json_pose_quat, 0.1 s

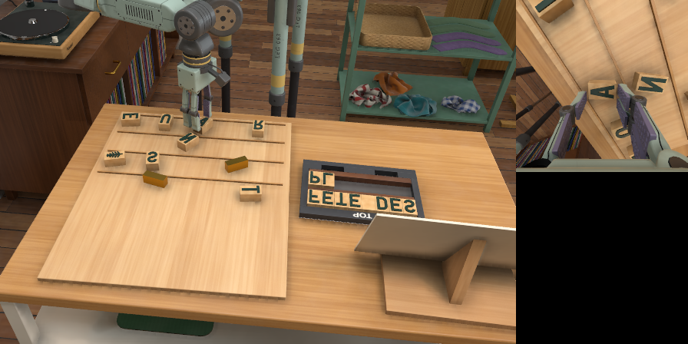R 511 60 44, -1 0 -100, 97 -22 -1, 50. Base. Camera 1446 511 728, -73 -23 -64, -33 94 3
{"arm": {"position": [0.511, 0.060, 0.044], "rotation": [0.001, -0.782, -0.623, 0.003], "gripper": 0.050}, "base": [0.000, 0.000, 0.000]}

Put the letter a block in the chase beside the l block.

{"arm": {"rotation": [0.000, -0.782, -0.623, 0.002], "gripper": 0.039}}
